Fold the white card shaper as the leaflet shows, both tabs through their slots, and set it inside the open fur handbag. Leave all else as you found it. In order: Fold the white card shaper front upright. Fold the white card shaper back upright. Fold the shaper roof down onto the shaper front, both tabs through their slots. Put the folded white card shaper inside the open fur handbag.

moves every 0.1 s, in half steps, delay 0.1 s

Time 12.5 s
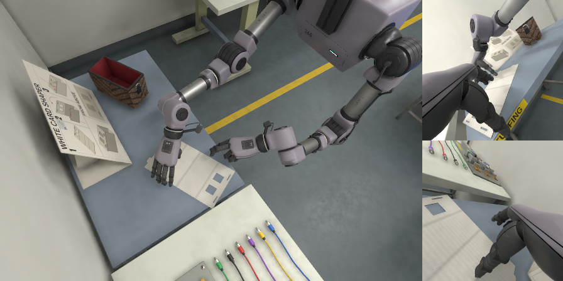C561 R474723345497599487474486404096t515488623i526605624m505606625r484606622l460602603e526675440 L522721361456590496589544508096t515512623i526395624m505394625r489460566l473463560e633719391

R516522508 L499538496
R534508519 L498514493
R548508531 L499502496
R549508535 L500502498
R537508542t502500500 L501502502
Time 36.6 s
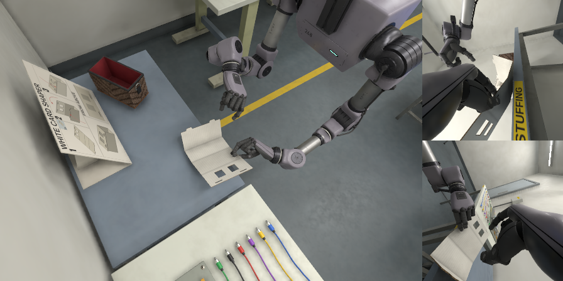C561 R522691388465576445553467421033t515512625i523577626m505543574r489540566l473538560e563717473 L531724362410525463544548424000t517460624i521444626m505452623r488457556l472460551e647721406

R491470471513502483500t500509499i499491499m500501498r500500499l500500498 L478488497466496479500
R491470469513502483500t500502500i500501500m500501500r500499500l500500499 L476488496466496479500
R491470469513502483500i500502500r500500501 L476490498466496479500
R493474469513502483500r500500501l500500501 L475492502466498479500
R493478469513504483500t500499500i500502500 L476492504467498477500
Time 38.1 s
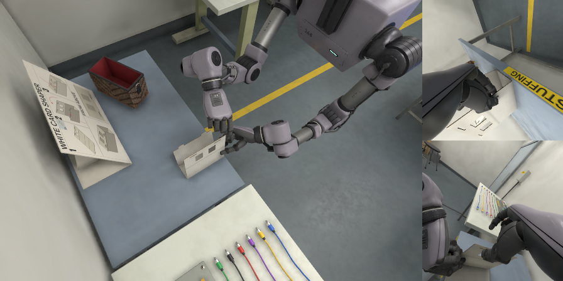C561 R515684364505597475531474408030t515516625i523577626m505544574r489540566l473538560e542694444 L518719364425529441553474419000t514458623i521446626m505448624r488457556l472460551e633720406

hold
hold
R500500500 Lt504477490m500506498
hold
R500504498 L502508499
R504532491 L503512497502500500500
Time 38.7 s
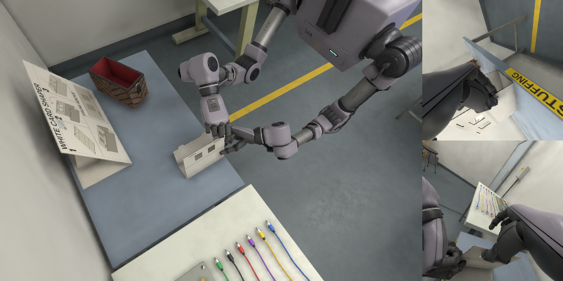C561 R515685362507597476529474408030t515516625i523577626m505544574r489540566l473538560e542693443 L518720364424530442554478418000t512459624i521446625m505448625r488457556l472460551e633720405

R508560484499502498500 L505518495507500504500
R503566495 L509522490515500508500
R493554513 L512522485522500512500t506477490m500506497
R480532530 L509520488516500508500t507476489i499514494m500510494
R476514539
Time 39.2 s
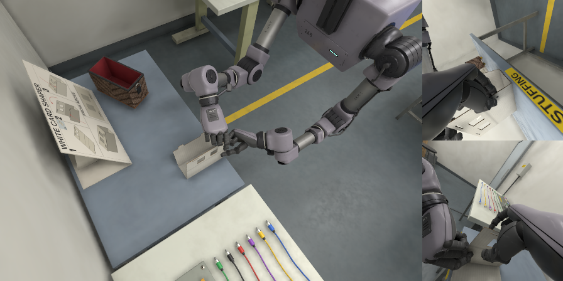C561 R514698362508596475528474408030t515516625i523577626m505544574r489540566l473538560e545698446 L519721362422530445555492417000t511459624i521446625m505448625r488457556l472460551e636720403

R470508544494500499500
R470516546488500497500i500498500
R475526543486500497500 L505518497501500496500
R479532536486500497500i500496500
R486524521491502496500i500495500
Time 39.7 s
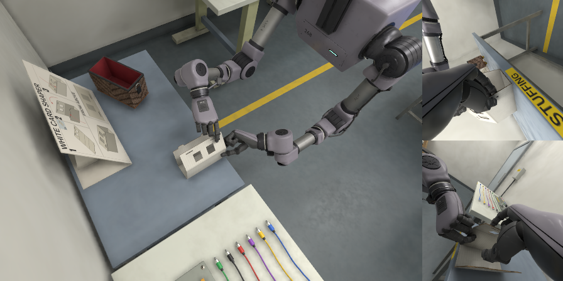C561 R507702373510594467528466410032t515516625i524581626m505544574r489540566l473538560e541702457 L519721362421530446555493416000t511458623i521446626m505447625r488457556l472460551e637721402

Ri499494500
R502502500500500500500i499494499
Ri499494499 L505518497
hold
hold
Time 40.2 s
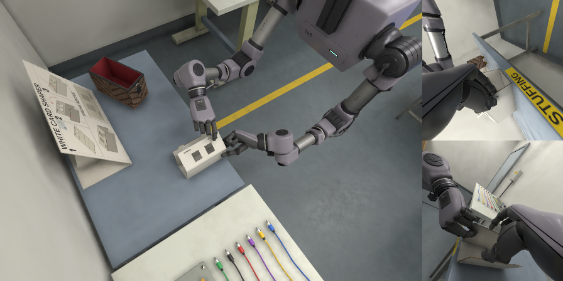C561 R506704374511593465527463411030t515516625i523577625m505544574r489540566l473538560e541704461 L519721362421530446555493417000t511458623i521446626m505448625r488457556l472460551e637721402

R493512511 L502518500497500495500
R487522519498500500500 L501518502496500493500
R490530516486500497500 L501520504494500492500
R499530504477500492500 L501520502494500492500
R509524490479502493500 L504520501496500493500
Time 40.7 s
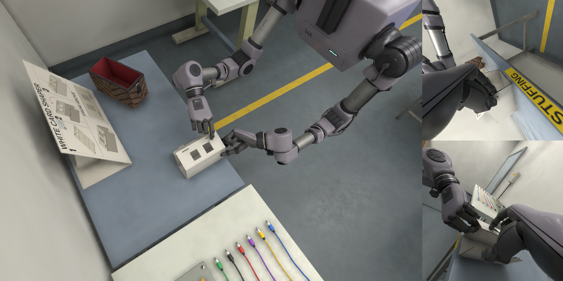C561 R504708376512590459526457414029t515516625i523575625m505544574r489540566l473538560e541706465 L519721363422530445554489417000t510459623i521446626m505448625r488457556l472460551e636721403

R515514481486502497500
R520506476494500499500i500500501
R520504476500500500500i500501501 L504518499
hold
R506502493i500501500
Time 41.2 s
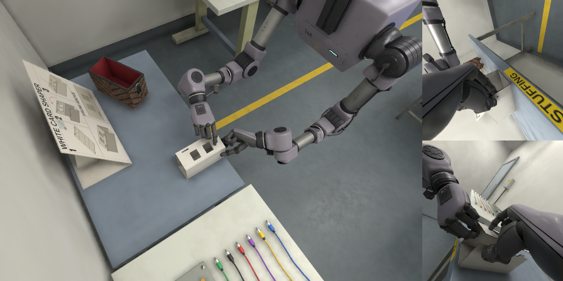C561 R507710371514586452525450417029t515515625i523575626m505544574r489540566l473538560e545708464 L519721362422530444554487417000t510459623i521446626m505448624r488457556l472460551e636720403

hold
hold
hold
R504504499i500500499m500499500
R506506500
R506508500
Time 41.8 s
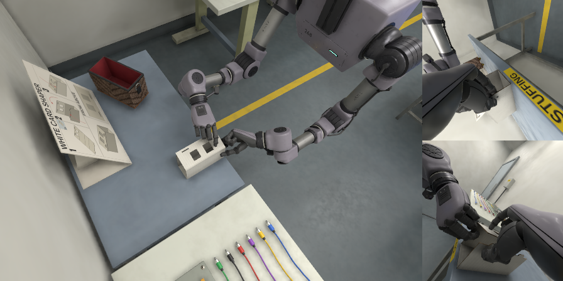C561 R507711371514587452525450417030t515515625i523577625m505544574r489540566l473538560e546708464 L519721362422530444554487417000t510459623i521446626m505448624r488457556l472460551e636720403

R504510499496500499500
R502510500490500498500
R502512500487500495500i500500501
R502510500485500494500
R502510500486500497500
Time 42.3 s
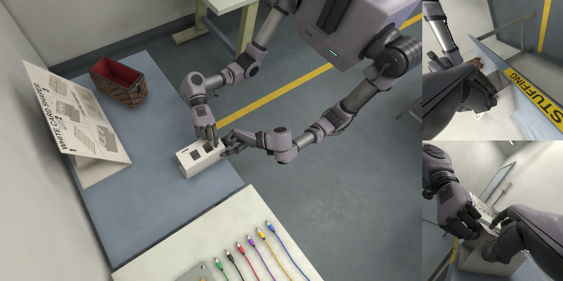C561 R508712370516583446523444421030t515515625i523578625m505543574r489540566l473538560e547709465 L519721362422530444554487417000t510459623i521446625m505448624r488457556l472460551e636720403

R502510500490500498500
R504510501
R504510501500500500500i500498500
R502512500
hold
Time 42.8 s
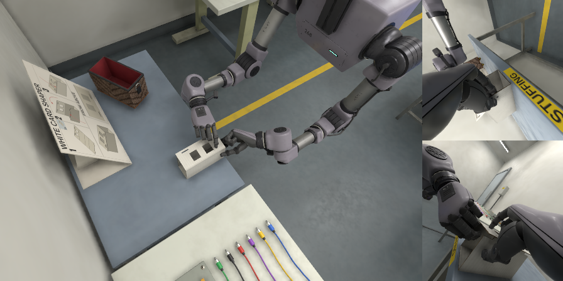C561 R508714370518579441523439424031t515515625i523579626m505543574r489540566l473538560e548710466 L519721362422530444554487417000t510459623i521446625m505448624r488457556l472460551e636720403

Ri499496500
Rt500504499r500500499
Rt500508499i499492499m500500498r500500497l500500498
Rm500500497
R504514501m500500497r500500497l500500497
R503518503t501504500m500500497r500501498
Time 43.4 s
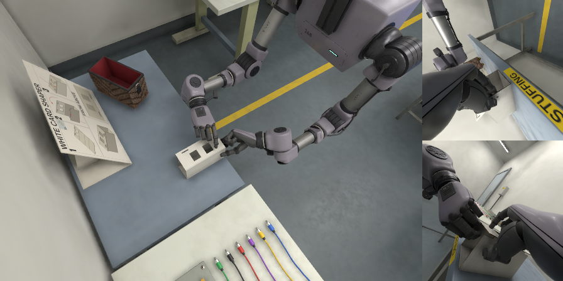C561 R508714370518579441523439424028t514519624i523580625m505543572r489540564l473538558e548710466 L519721362422530444554487417000t510459623i521446625m505448624r488457556l472460551e636720403

R503518503m500500497r500501498l500501498
R504518501504502501500m500500497r500501498l500501498
Rr500500498
Rt501502500m500500498r500500498
Rl500500499
R504514501
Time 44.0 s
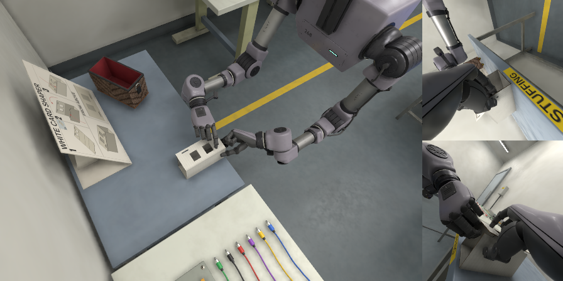C561 R508714370517579441522438424028t515520624i524582625m505544568r488541560l473539555e548710466 L519721362422530444554487417000t510459623i521446625m505448624r488457556l472460551e636720403

R503508503
R501502504
R501498504
R499494504
R501498502500500500500m500500499r500501499l500501499
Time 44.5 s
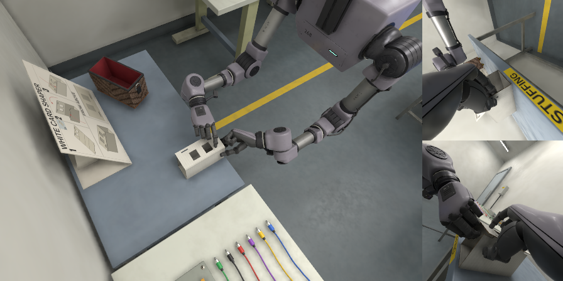C561 R507714371517579442522439424026t515521624i523579625m505544567r488541560l473539554e548710467 L518721363422530444554487417000t510459623i521446625m505448624r488457556l472460551e636721403

R501504502498500500500t500503499i499493499
R502510500493500496500t500502500i500495500
R502512500489500495500t499500500i500496500m500500501r500500501l500499501
R504512501488500497500t500499500i500497500m500500502r500499502l500499502
R504512501490502498500t500498500m500500503r500499503
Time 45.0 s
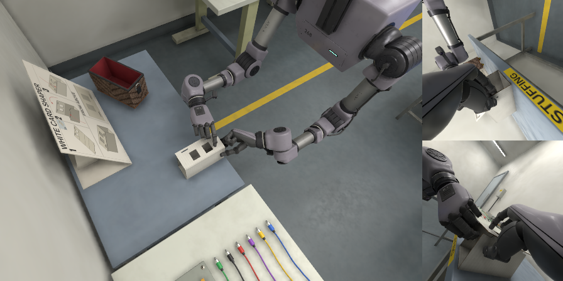C561 R507714371519575437521434428024t515522624i523578626m505544567r488542559l473539554e548710467 L519721363422530444554487417000t510459623i521446625m505448624r488457556l472460551e636720403

R504512499i500497500m500500503l500500502
R504514499m500500503r500499502l500500502
R502516499r500499502
R502518500m500500503l500499502
R502518500
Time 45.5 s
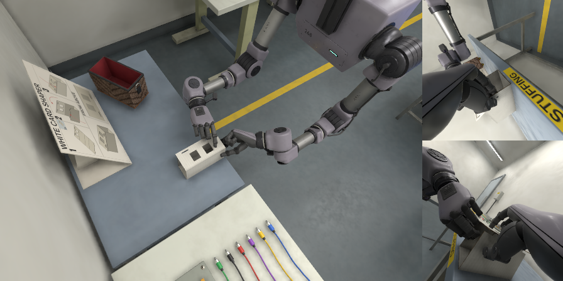C561 R507715371519572434520431430027t515520624i524581626m505544569r489540563l473538557e549711468 L519721362423530444554487417000t510459623i521446625m505448624r488457556l472460551e636720403

Rt500502500i499492499
Rt500495501i500495500m500500503r500500503l500500502
Ri500494500
Rt500495500i499493500m500500504
R501510502i499491500m500500504 Lm500508495
R501502504i499490499m500499505
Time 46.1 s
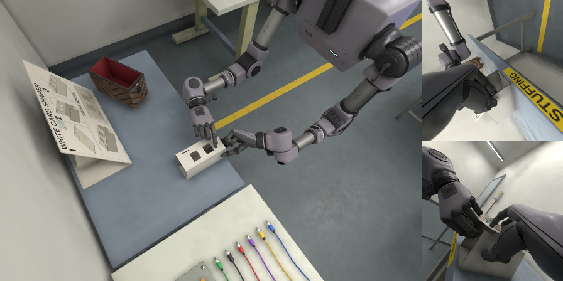C561 R507715371519573434520431430033t515516625i524583626m505545571r489540566l473538560e549711468 L519721362423530444554487417000t510460624i521447625m505449624r488457556l472460551e636720403

R499496504i499489499m500499505
R499494504i499488498m500499505
R500500502i499490499m500499504
R501508502500500500500
R504510501498500500500m500500502
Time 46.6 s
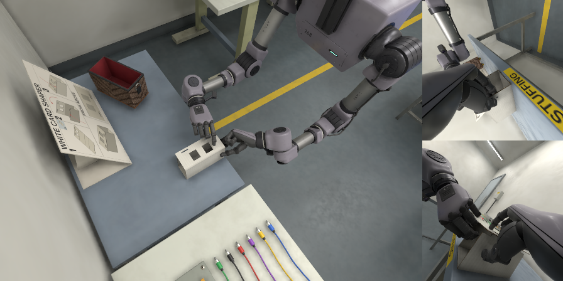C561 R506713372519573434520432430029t515515624i523576625m505543576r489540566l473538560e549711468 L518721362423530444554487417000t510459623i521447625m505448624r488457556l472460551e636721403

R504512499
R505512497499500498500m500500501
R507512498
R504516499m500500501
R504518499i500495499m500499500
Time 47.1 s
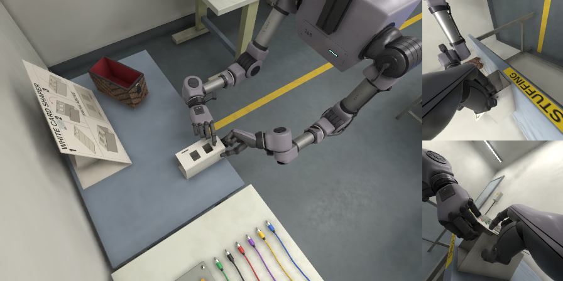C561 R507714371519571433520430432029t515515624i523576625m505543576r489540566l473538560e549711468 L519721362423530444554487417000t510459623i521447625m505448624r488457556l472460551e636720403

R504522501504500501500
R504526501m500499500
Ri500495500m500499500
hold
Ri499491500 Lm500507496
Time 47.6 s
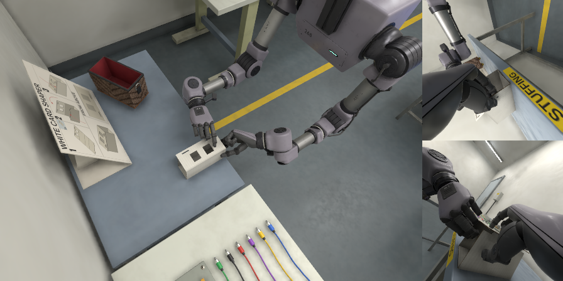C561 R507715371519571433520430432032t515515624i524581625m505543574r489540566l473538560e549711468 L519721362423530444554486417000t510460624i521447625m505449623r488457556l472460551e636720403

Ri499489500
R504518501504500499500
R504512501i499487499
R504504501i499486499
R504498499i499485499
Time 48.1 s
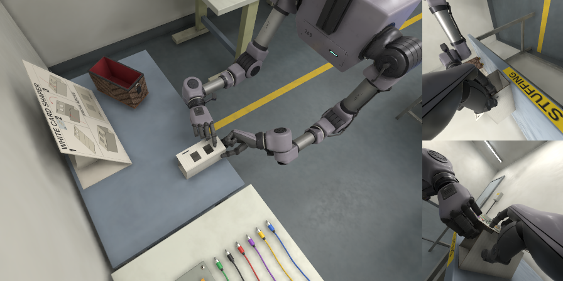C561 R507715371520571433520430431032t515515624i524581626m505543574r489540566l473538560e549711468 L519721362423530444554487417000t511460624i521447625m505449623r488457556l472460551e636720403

R504496499
R504504499502500500500
R504510501m500501500
R506512501500500500500
R506512501i500494498
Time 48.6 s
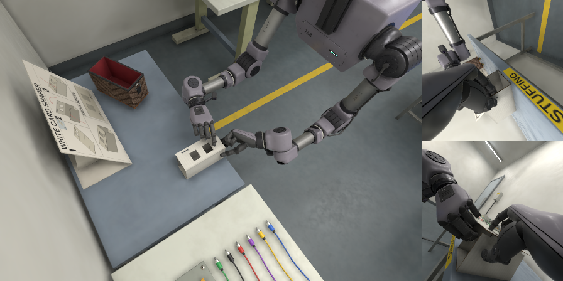C561 R507713371520572433520430431028t515515624i523574626m505543575r489540566l473538560e549711468 L518721362423530444554487417000t510459623i521447625m505448624r488457556l472460551e636720403

hold
Ri500495498
R503502503500500500500i500495499 L503502503500500500500
Ri500496500m500499500
hold
Ri500498500
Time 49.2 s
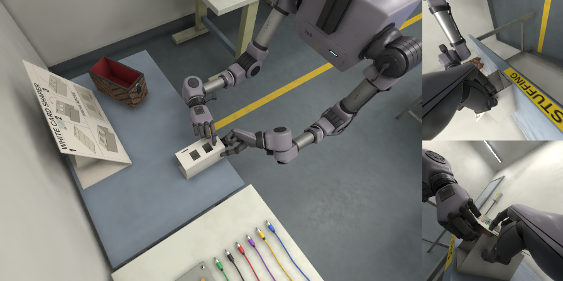C561 R507713371520571432520430432028t515515624i523573625m505544574r489540566l473538560e549711468 L519721363422530444554487417000t511459623i521447625m505448624r488457556l472460551e636721403

Ri500499500
R502502500
R502498500i500500501
R501496502i500501501 Lt505475489m500508497
R501494502
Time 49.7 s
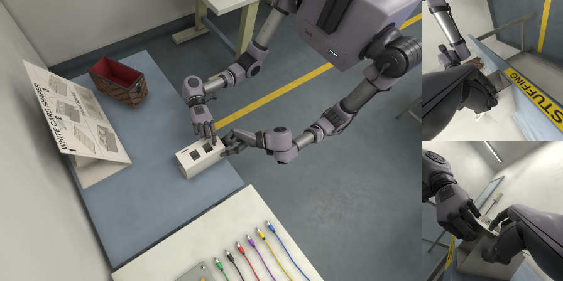C561 R507713371520571433520430432028t515515624i523574626m505543574r489540566l473538560e549711468 L519721363423530444554487417000t511459623i521447625m505448624r488457556l472460551e636720403

R500496502i500501500m500501500
R500498502i500502500
L502504499
Ri500502500
hold
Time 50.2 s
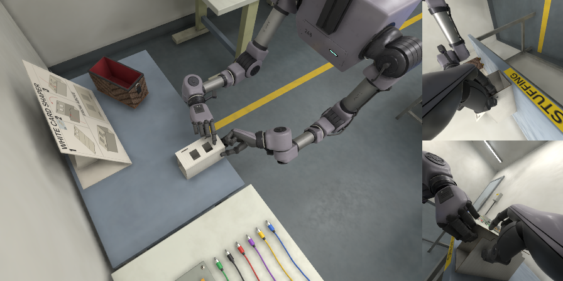C561 R507712372520571433520430432030t515515624i523577626m505544574r489540566l473538560e549711468 L519721363422530444554487417000t511459623i521446625m505448625r488457556l472460551e636720403

hold
hold
R502502499m500499500
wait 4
R503504497
R505506497
Rt500501501
Rm500501501
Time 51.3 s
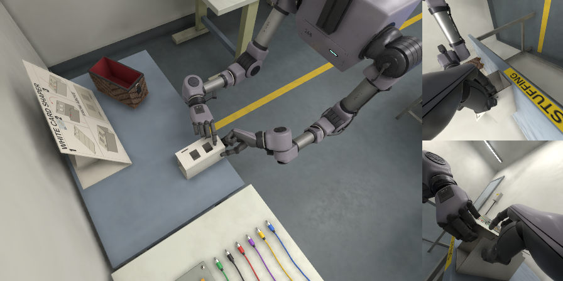C561 R507712371520571433520430432030t515515624i523577626m505543574r489540566l473538560e549711468 L519721363422530444554487417000t511459623i521447625m505448625r488457556l472460551e636720403

hold
Rt500501500
R500502498m500500501
hold
R500502498t500500499 Lt505476489i499513495m500509495
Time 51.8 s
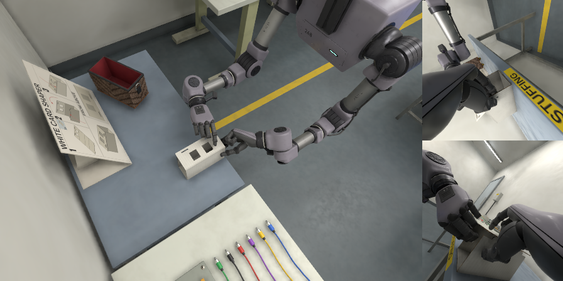C561 R507713371520571433520430432030t515516625i523577626m505544574r489540566l473538560e549711468 L519721363422530444554487417000t511459623i521447625m505448625r488457556l472460551e636720403

R502504500m500500501
R502506500
R502508500
R500508498
R500508498
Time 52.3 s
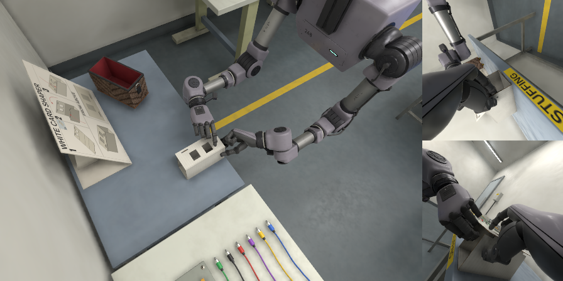C561 R507714371520571433520430432030t515516624i523577626m505544575r489540566l473538560e549711468 L519721363422530444554487417000t510459623i521446626m505448625r488457556l472460551e636720403

R500508498
R502508500
Rm500500499
Rt500500501
Ri500498499
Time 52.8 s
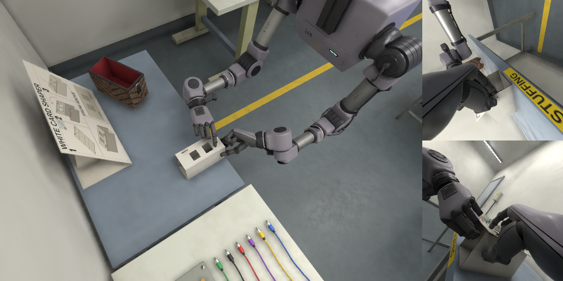C561 R507715371520571432520429432031t515516624i523579626m505544574r489540566l473538560e550711468 L519721363422530444554487417000t510459623i521447626m505448624r488457556l472460551e636720403

Ri500497499
hold
R502504500505500503500t500500499
R500504500509500504500i500496500
R500504500509500506500
R502506500509500506500
hold
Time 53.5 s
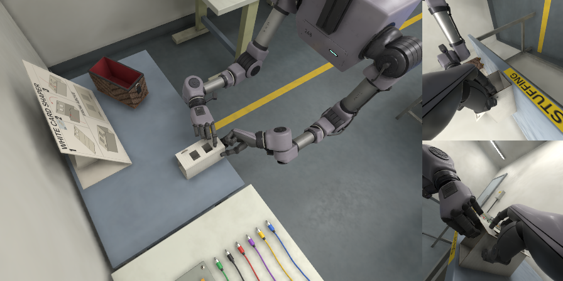C561 R507715371517574435522433429031t515516624i523579625m505544574r489540566l473538560e549711468 L519721363422530444554487417000t510459623i521447626m505448625r488457556l472460551e636720403

Ri499494500
hold
Ri499493500
R500504502 Lt503482493i499510496m500507497
R492488515i499492500 Lt501494498i500503499m500502499
R482466530 Lt500501500i500499500m500499500
R472442538498504501500 L502504500
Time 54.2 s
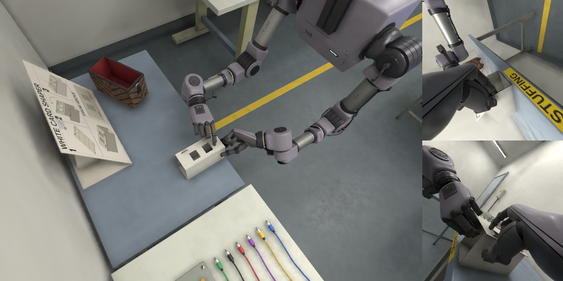C561 R506713373517576437523435428029t515516624i523574626m505544574r489540566l473538560e548711468 L519721363422530444554487417000t510460624i521446626m505447625r488457556l472460551e636720403

R464438536494510500500i500502500 Li500499500m500499500
R459462533488520499500i500505500 Lt501500500m500499500
R456492528484528500500 Lt501502500i500497500m500497500
R456512528482534499500 Lt502507500i501492499m500493500r500501503l500501502
R452516527480536499500i500501500 L506500501500502500500t503511500i501490499m500490500r500501505l500501504
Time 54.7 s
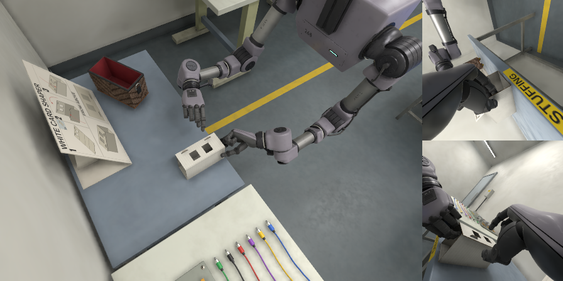C561 R495703382506569428512428431030t515516624i523576626m505544574r489540566l473538560e545711477 L519722363423530444554487417003t510462624i521443626m505444625r488457556l472460551e636721403

R450514526480536499500 L525500515500508500500t503511500i501490499m500490500r500501505l500501504
R448514526482536498500 L548500529500516500500t503507500i501494500r500501505l500501504
R449514528482536498500 L568500534500520500500r500501505l500501504
R447512528482538498500 L575500531500520500500r500501504l500501503
R448510524484538498500 L579500539500514500500l500501503
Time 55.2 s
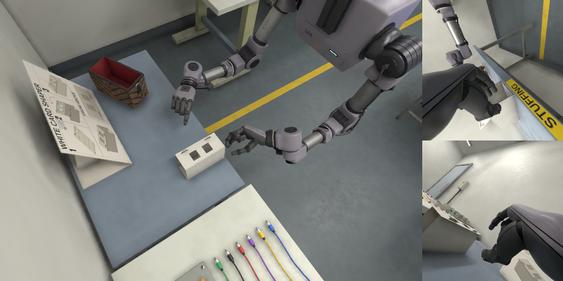C561 R481706389483557419490418444030t515516624i523577626m505544574r489540566l473538560e551715485 L530721369417530454545486411025t515473624i522432625m505433625r489459564l473461558e644721404

R447510524486538497500 L579500547r500501501
R444510525489540495500 L555500537
R448510526489540495500 L521500516
R443506521491540496500
R446506517493540494500
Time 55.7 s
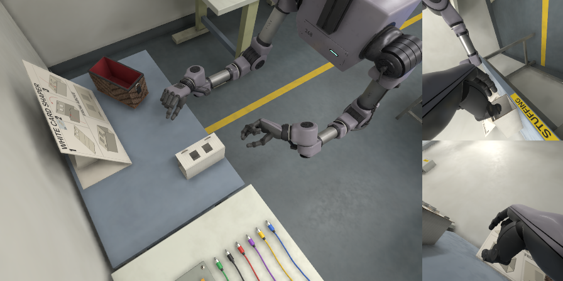C561 R466708396458548423470413461030t515516624i523577626m505544574r489540566l473538560e557717485 L543721377415530457541486410026t515474624i522432625m505433625r489460566l473462560e660719409

R452506519496540493500
R453506521499540489500
R456502518501540488500 L500502500
R459498516503538486500
R470498511503528488500
